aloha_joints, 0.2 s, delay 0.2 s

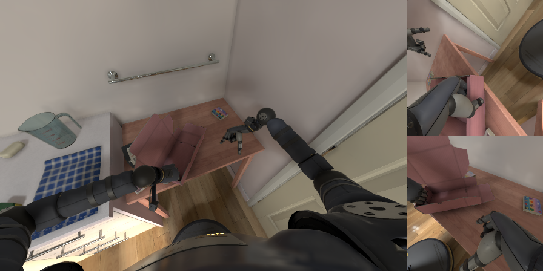R joints 24 41 -24 93 77 -79 0, 473 -209 117, -45 33 -83, 81 54 -23, 70, tips 15 -12 123, 15 102 125, 6 43 75, -10 41 66, -21 39 60. L joints 40 45 -81 119 30 -59 -10, 391 111 39, 30 30 -91, -17 95 26, 0, tips 26 -47 122, 15 -62 124, 6 -45 63, -11 -43 56, -22 -42 51. Torso joints 787. Base. Head -10 52. Camera 123 -13 691, 61 -11 -79, -17 -98 0
[0.693, 0.783, -1.416, 2.073, 0.528, -1.025, -0.167, 0.00, 0.026, -0.047, 0.122, 0.015, -0.062, 0.124, 0.006, -0.045, 0.063, -0.011, -0.043, 0.056, -0.022, -0.042, 0.051, 0.414, 0.714, -0.427, 1.622, 1.345, -1.376, 0.001, 0.73, 0.015, -0.012, 0.123, 0.015, 0.102, 0.125, 0.006, 0.043, 0.075, -0.010, 0.041, 0.066, -0.021, 0.039, 0.060, 0.787, 0.000, 0.000, 0.000, -0.176, 0.907]

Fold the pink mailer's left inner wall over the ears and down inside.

[0.690, 0.789, -1.423, 2.062, 0.527, -1.015, -0.168, 0.00, 0.021, -0.081, 0.099, 0.024, -0.026, 0.104, 0.006, -0.045, 0.063, -0.011, -0.044, 0.056, -0.022, -0.042, 0.051, 0.402, 0.708, -0.372, 1.537, 1.418, -1.376, 0.083, 0.73, 0.015, -0.012, 0.123, 0.015, 0.106, 0.123, 0.007, 0.044, 0.075, -0.010, 0.041, 0.066, -0.021, 0.039, 0.060, 0.786, 0.000, 0.000, 0.000, -0.176, 0.907]
